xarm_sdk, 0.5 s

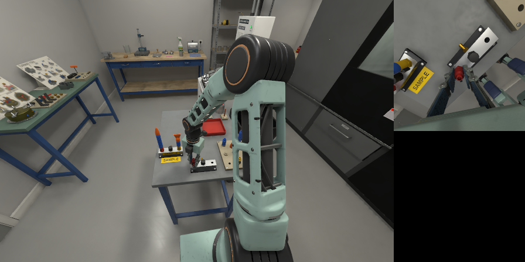R 442 82 37, 0 0 -100, -58 -82 0, 24. Base. Camera 3 124 663, 74 -10 -67, -14 -99 0
arm.set_servo_cartesian([442.0, 81.9, 37.5, 180.0, -0.1, -35.2])
arm.set_gripper_position(147)
base.move(0.0, 0.0, 0.0)

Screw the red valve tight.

arm.set_servo_cartesian([441.9, 80.9, 37.4, 179.9, 0.0, -102.0])
arm.set_gripper_position(0)
base.move(0.1, 0.0, 0.0)
